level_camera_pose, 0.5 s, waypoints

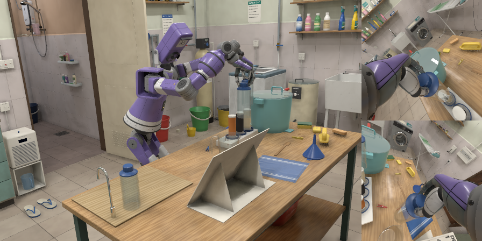R 324 322 1749, 0 100 0, 100 0 7, 37, tips 15 21 124, 24 72 125, 6 73 125, -10 42 56. L 408 341 2091, 0 100 0, -85 0 -53, 37, tips 16 -21 124, 24 -73 125, 6 -72 125, -10 -43 55. Base. Camera 742, -2 28 96, 100 5 0
R581580687500600500600500507037t500500500i500500500m500500500r500500500 L602585773500600500415500447037t500500500i500500500m500500500r500500500 B500500500

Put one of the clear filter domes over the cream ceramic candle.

R581580687500600499600500507022t501517496i499491498m500491497r500499500 L602612774500600500422500438022t501483496i499509498m500507498
